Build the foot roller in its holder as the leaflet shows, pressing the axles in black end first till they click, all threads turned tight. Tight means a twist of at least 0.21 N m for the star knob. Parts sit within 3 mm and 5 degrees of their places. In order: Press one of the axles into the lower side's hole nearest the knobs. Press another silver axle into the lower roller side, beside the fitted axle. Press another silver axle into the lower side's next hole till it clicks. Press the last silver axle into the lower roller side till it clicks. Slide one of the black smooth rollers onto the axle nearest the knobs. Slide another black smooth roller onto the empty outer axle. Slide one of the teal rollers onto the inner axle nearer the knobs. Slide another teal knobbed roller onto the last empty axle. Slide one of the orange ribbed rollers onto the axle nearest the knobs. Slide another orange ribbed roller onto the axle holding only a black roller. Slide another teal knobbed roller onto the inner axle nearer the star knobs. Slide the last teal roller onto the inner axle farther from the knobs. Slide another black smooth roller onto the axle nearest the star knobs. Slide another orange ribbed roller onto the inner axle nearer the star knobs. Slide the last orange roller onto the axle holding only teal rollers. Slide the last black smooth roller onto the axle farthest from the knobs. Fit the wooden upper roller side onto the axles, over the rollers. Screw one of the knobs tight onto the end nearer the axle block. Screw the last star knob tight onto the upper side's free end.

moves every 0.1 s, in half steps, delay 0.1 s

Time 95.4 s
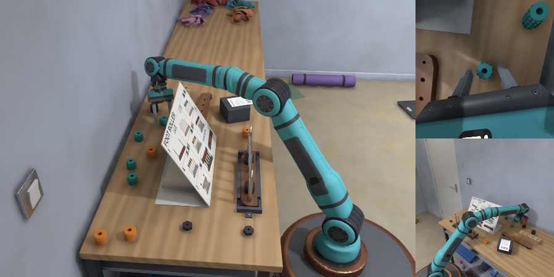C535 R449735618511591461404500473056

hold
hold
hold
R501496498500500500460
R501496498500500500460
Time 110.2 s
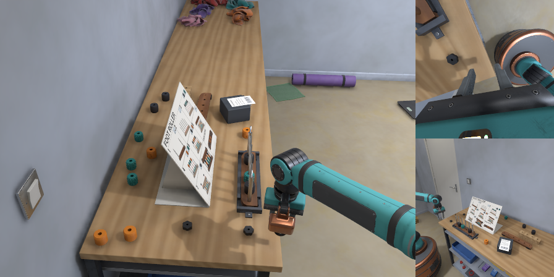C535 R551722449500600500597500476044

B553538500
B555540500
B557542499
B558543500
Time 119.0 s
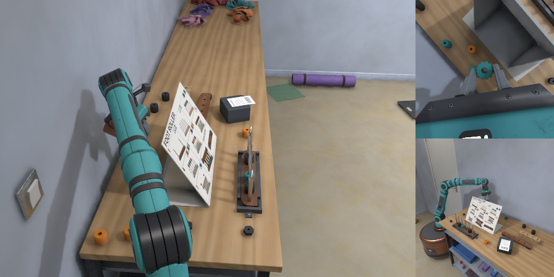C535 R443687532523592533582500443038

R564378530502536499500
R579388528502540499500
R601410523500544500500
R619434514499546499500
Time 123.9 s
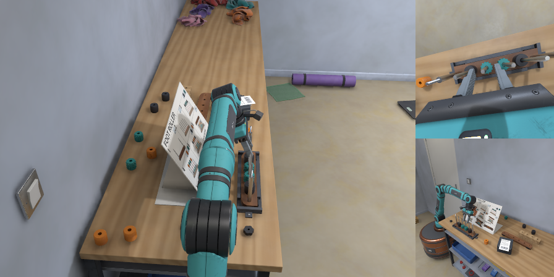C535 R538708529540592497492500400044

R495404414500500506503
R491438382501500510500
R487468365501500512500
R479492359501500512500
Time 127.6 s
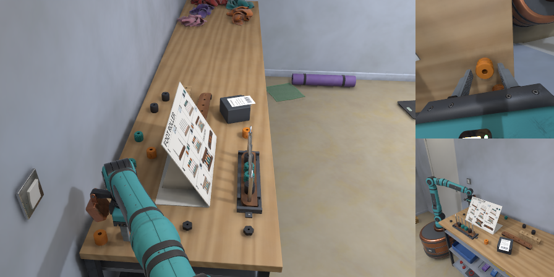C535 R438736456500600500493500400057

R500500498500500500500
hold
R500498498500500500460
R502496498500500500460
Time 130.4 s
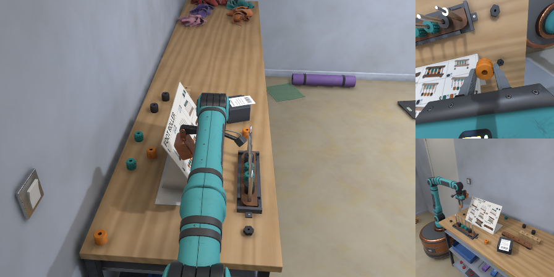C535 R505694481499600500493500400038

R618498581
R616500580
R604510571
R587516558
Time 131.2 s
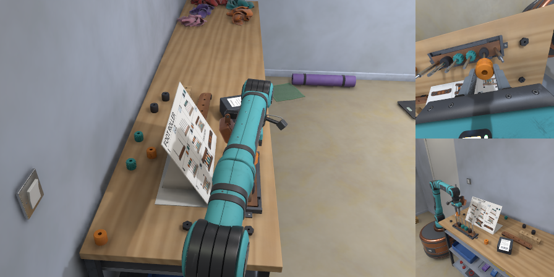C535 R536696502500600500493500400038

R502498498
hold
hold
R500504498
R500510498
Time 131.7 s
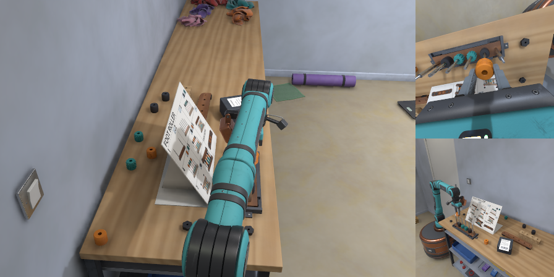C535 R536696503500600500493500400038

R500520498
R500530498
R500554498
R500580496
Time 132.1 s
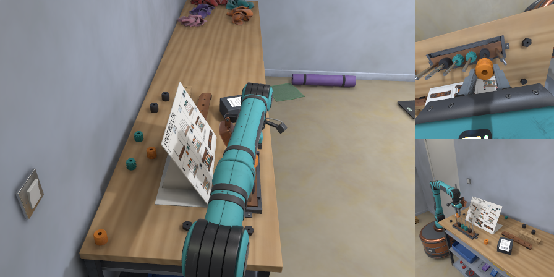C535 R536701503500600500493500400038

R502600498
R502602496
R502578496
R500548496
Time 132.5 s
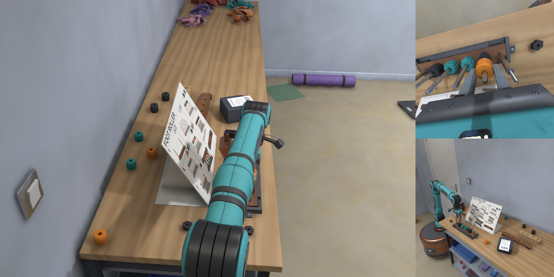C535 R536717503500600500493500400038

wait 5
R502500498
hold
hold
R502500498500500500510
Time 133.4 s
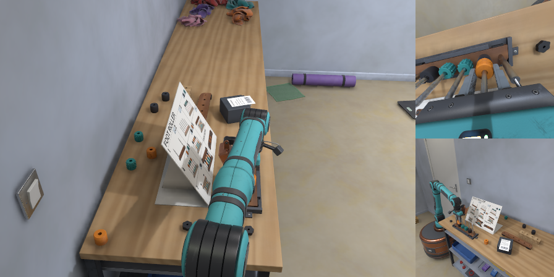C535 R536721503500600500493500400038

R502500498500500500506
hold
hold
R500478498
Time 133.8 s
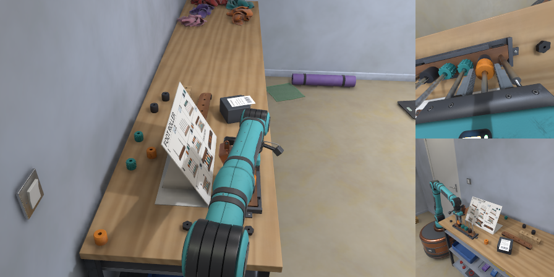C535 R536722503500600500493500400044

R500444498
R500406498
R502378498
R502364498
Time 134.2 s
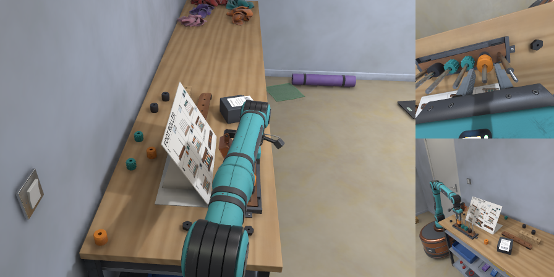C535 R536712503500600500493500400044

R502358498
R500356498
R494356498
R476366502500496498500
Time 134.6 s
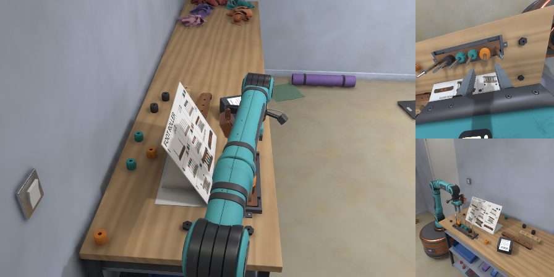C535 R536689503500600500493500400044

R444384506500488494500
R413416514499478490503
R387450524499474486500
R377476534500472486500
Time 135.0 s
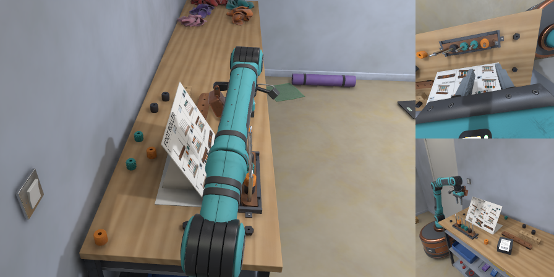C535 R526671504504600500500500400047

R373492547500474488500
R376496556503472488500
R381498566503468486500
R383496572504464484504
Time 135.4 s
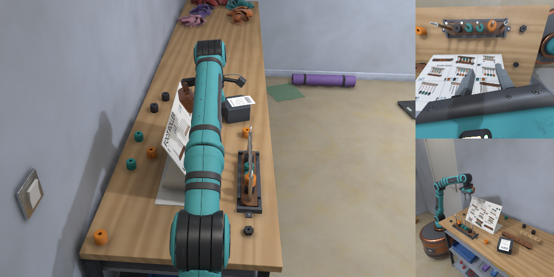C535 R505669513512599502516500401047

R385498578505462485500
R387496581506464485500
R389496583507464485500
R388496584507466486500
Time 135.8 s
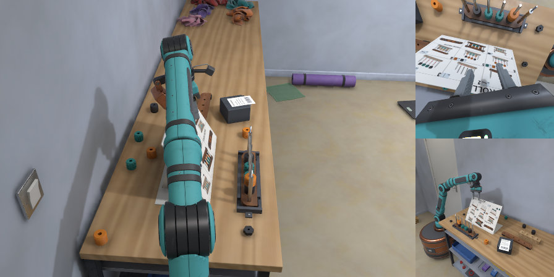C535 R485669526520598508537500407051

R390498585508468486500
R389496586509468487504
R389496585509468487500
R390500588510466487504
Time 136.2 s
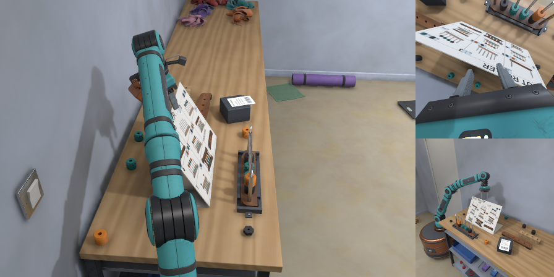C535 R466669541526595516554500416055

R390508587511466488500
R402534577510470490500
R422568562509478492500
R451600539507486495500
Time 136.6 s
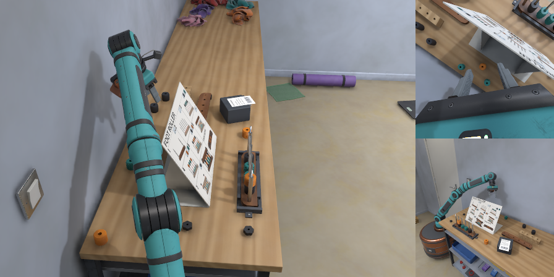C535 R448672556528592526569499427056

R475620517
R490632504
R499638499
R501640496
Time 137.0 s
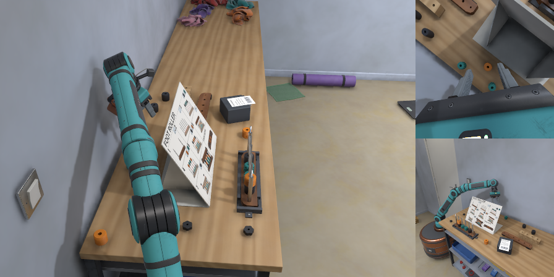C535 R443692560529591529572500430056

R503642494
R503634494
R501624496
R501594496
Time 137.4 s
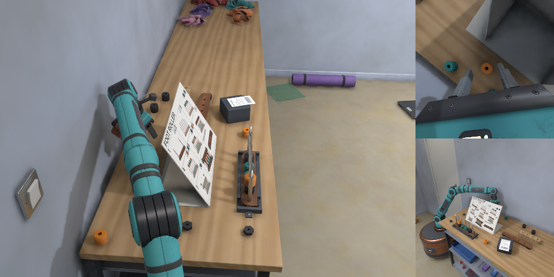C535 R443716560529591529572500430056

R501554496
hold
hold
hold
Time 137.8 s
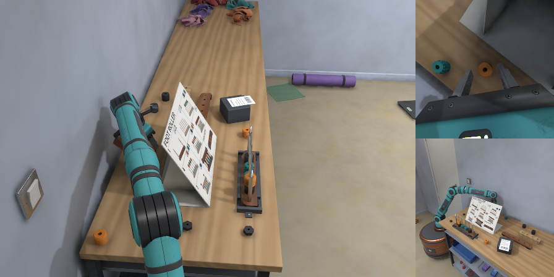C535 R443726560528591529572500430056

R499522499
R497544500
R497554500
R499544499
R500526497
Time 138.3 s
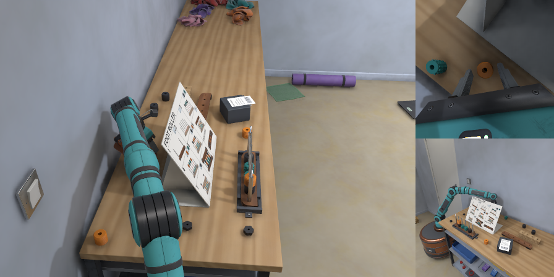C535 R443732560528591529572500430056

hold
hold
hold
R501498499500500500460
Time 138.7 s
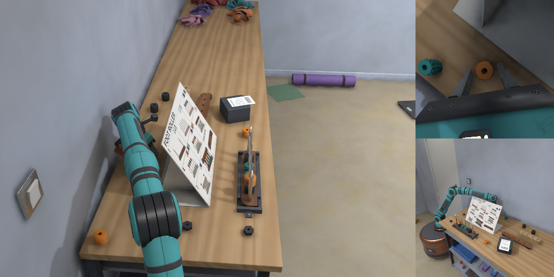C535 R442736560528591529572500430056

R501496499500500500460
R501496499500500500460
R500496497500500500461
hold
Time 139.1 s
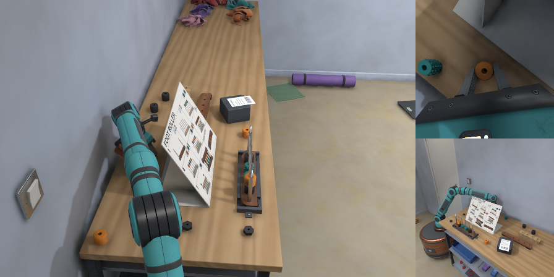C535 R442736560528591529572500430038

hold
hold
hold
R503494497
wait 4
R502462493500502500500
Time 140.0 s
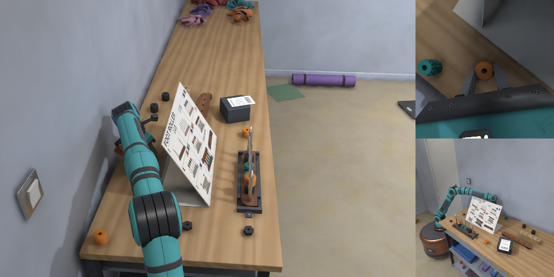C535 R443736560528591529572500430038

R506428486500504500500
R515396469501508501500
R524382453500514500500
R528376443500518500500
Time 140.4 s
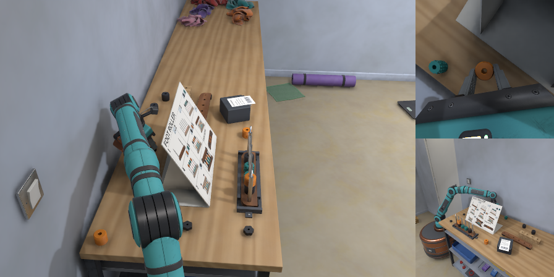C535 R444725557529591528570500428038

R530374440500520500500
R531374439500518500500
R532374438500518500500
R530374437500518500500
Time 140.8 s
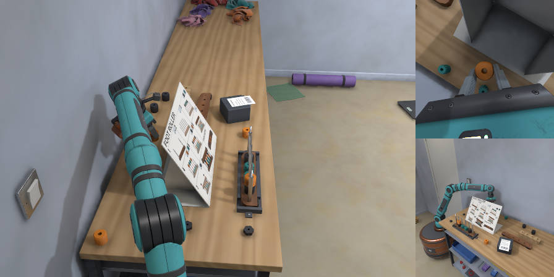C535 R449704548532591525562500421038

R530374437500520500500
R533374437500520500500
R534376439498520499500
R544378438499522497500
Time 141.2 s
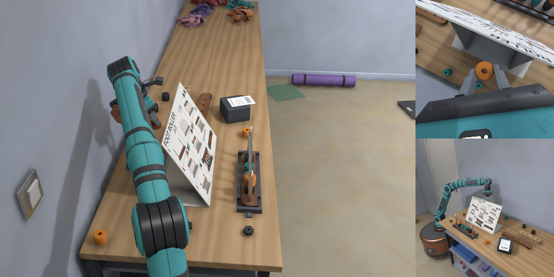C535 R454683538534592522553501415038

R557384441501524498500
R578400450500528500500
R601422460500530500500
R620458479498532499500
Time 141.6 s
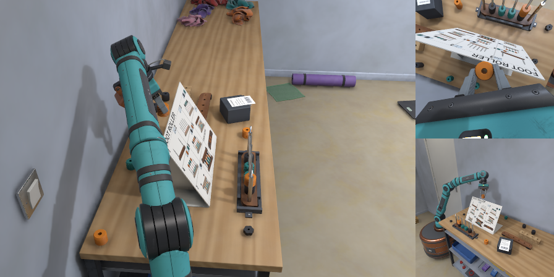C535 R464665528537592517540501408038

R630490493498530499500
R631520507501528498500
R629542517501524498500
R622554524501522498500
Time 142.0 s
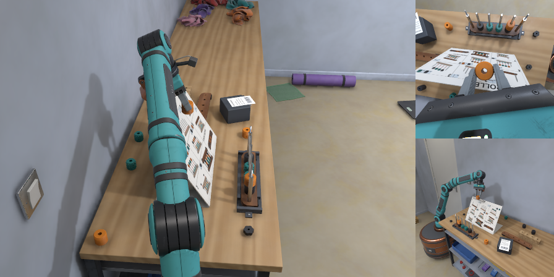C535 R485664528539592510524500403038

R619562527500520500500
R616566531500518500500
R615568529500518500500
R615568530500518500500
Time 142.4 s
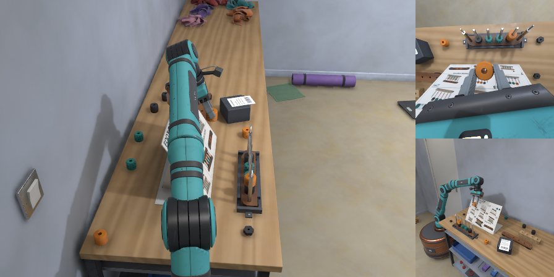C535 R505675533540592505512500401038

R616566529500518500500
R616566530502518498500
R615566530502518498500
R607562527502518498500
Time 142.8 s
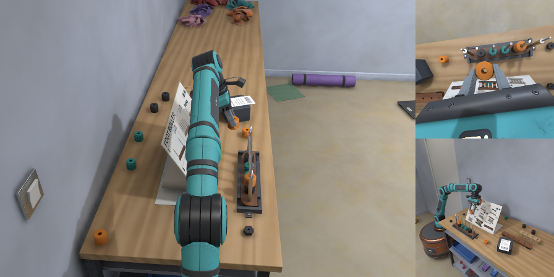C535 R524687539540591500501500400038

R596554522500516500500
R564536514500510500500
R532516506
hold
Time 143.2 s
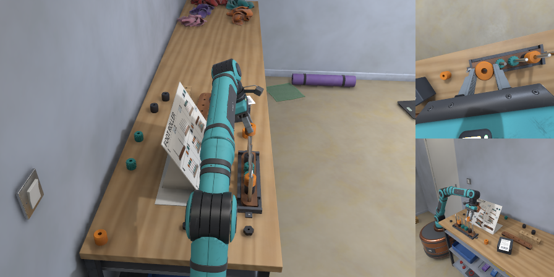C535 R539696543540591497493500400038

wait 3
R502498498
hold
R502498498
hold
hold
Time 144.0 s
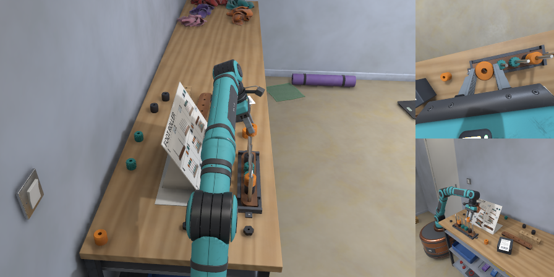C535 R539696543541591497493500400038

R500502498
R500510496
R500520496
R500530496
R502554498
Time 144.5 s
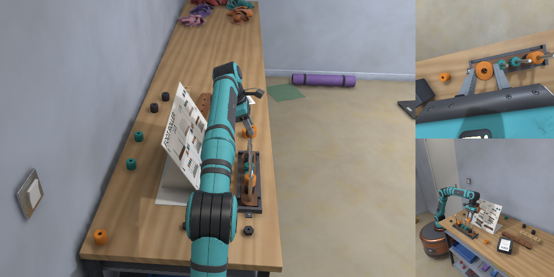C535 R539699543541591497493500400038

R502580498
R502600498
R500602496
R500576496
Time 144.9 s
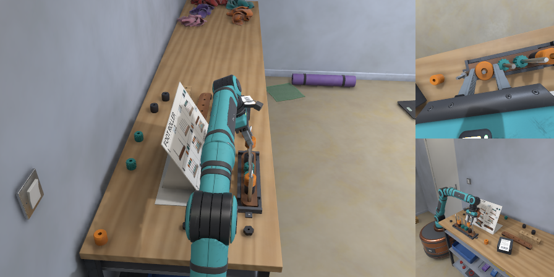C535 R539713543541591497493500400038

R500546496
R500518498
hold
R502500498
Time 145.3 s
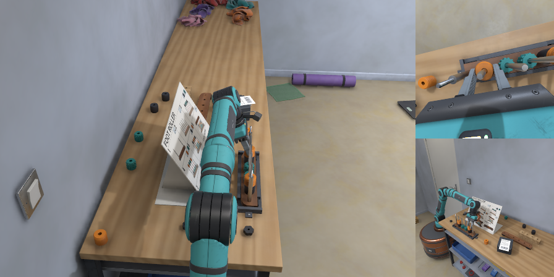C535 R539721543541591497493500400038

hold
hold
R502498498500500500510
R502498498500500500506
R502492498
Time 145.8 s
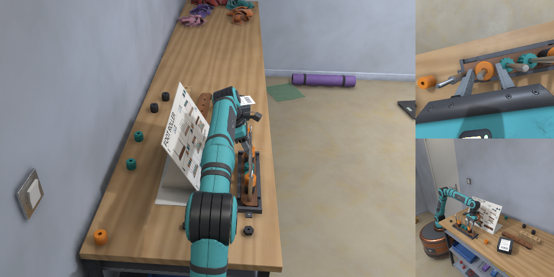C535 R539721543541591497493500400048

R500460498
R500424498
R500390496
R502372496
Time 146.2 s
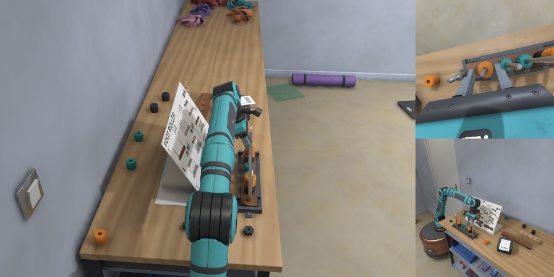C535 R539714543541591497493500400044

R502362496
R502360498
R500358496
R491362491500502500500
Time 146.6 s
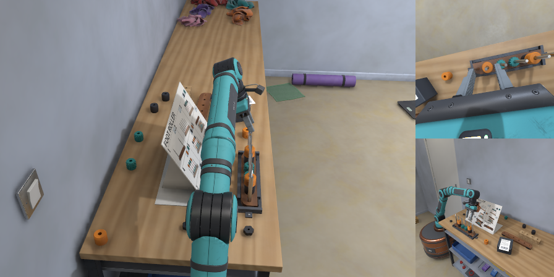C535 R539691543540591497493500400044

R468376474500508504500
R441396456501514508500
R415430439501520512500
R396460426502524516503
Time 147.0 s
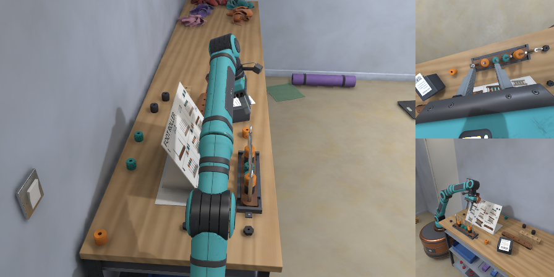C535 R533672539537593496488500401044

R384484419502526516500
R380494417503528518500
R378498417504528518500
R380498419505528519500
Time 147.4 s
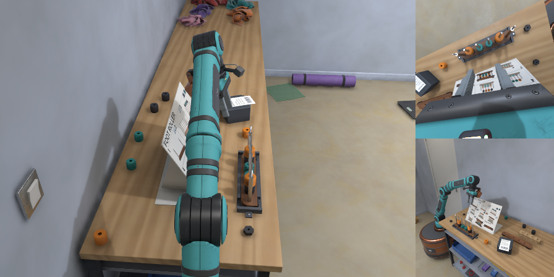C535 R514669526528596492473500404047

R380500419506526519500
R379500419506526519503
R377498421508528516500
R378498424510528518500
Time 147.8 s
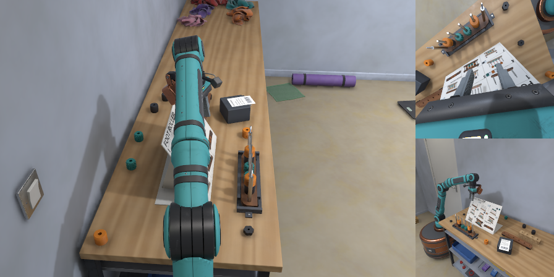C535 R493669513518598492459500409050

R374498431509530518500
R370498442510532519500
R364498462512536521500
R360498483516538521503
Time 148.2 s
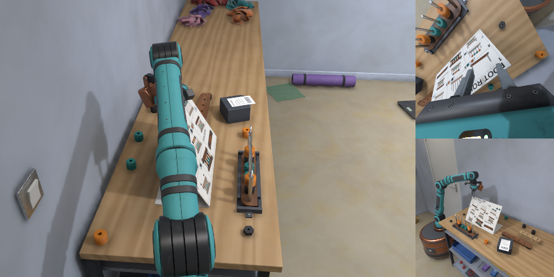C535 R472669502507600496443500418050

R362498514517538520500
R369498545516536520500
R385498576516534518500
R402498600517530517500
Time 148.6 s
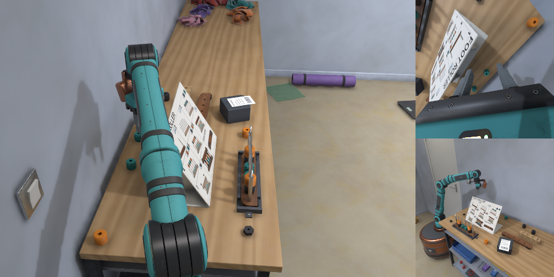C535 R449669505497600504427501432053

R416498615516528515500
R423500623516528513503
R429508624517530510500
R433522622518530510500
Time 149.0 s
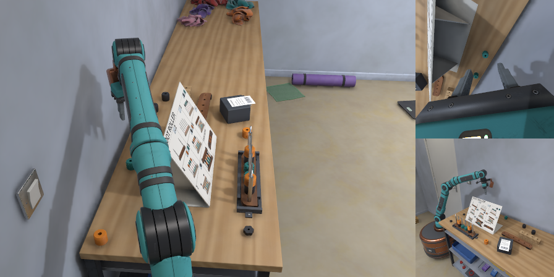C535 R435669524491599514416500445056

R447552599514522508500
R461586574510514506500
R478614543
R490628520
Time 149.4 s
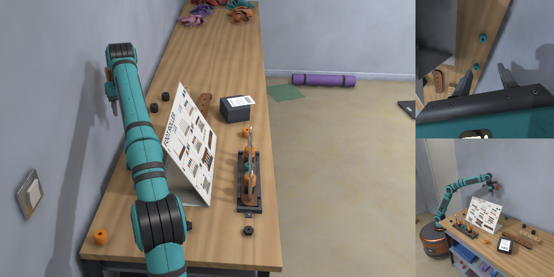C535 R426679540489597522410500456056

R497636505
R500638500
R501638498
R501636498
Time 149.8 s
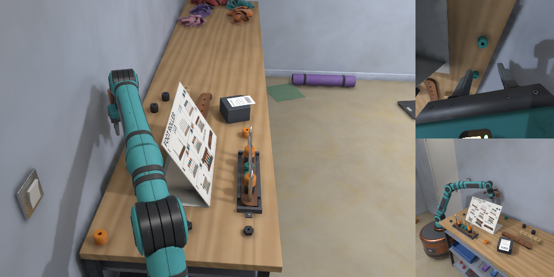C535 R425702542489597523410500456056

R504626497
R502610496
R502572496
hold
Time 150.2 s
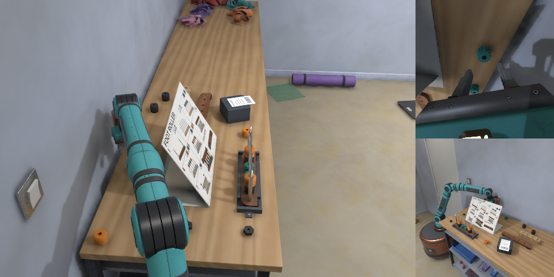C535 R425723542489597523410500456056

hold
R502498496
hold
hold
R500522500
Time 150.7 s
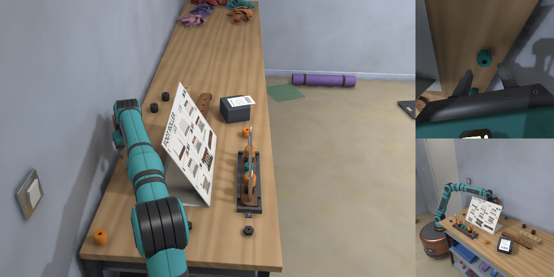C535 R425726542489597523410500456056

R498546499
R498556499
R499546497
R499526497
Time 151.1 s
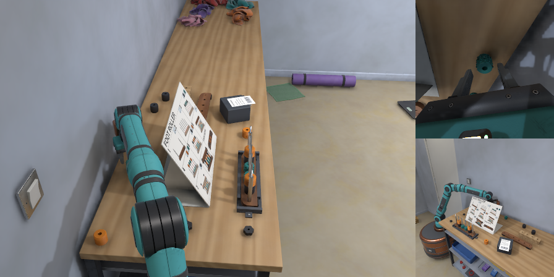C535 R425733542489597523410500456056

R501514498
R501504498
hold
hold
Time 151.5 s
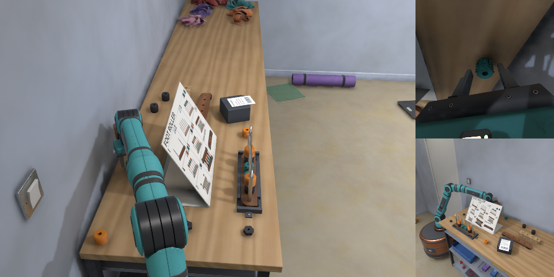C535 R425736542489597523410500456056

R501496498500500500460
R501496498500500500460
R501496498500500500460
R501496498500500500490
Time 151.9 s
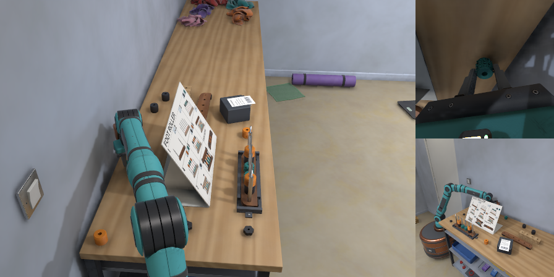C535 R425736542489597523410500456038

R502496496502500501490
R502496496502500501490
hold
R501496498500500500500
hold
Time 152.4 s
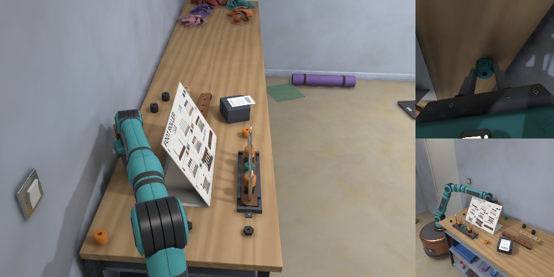C535 R425736542488597524410500456038

hold
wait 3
R504462495500498500500
R509426495500496500500
R522390491500490500500
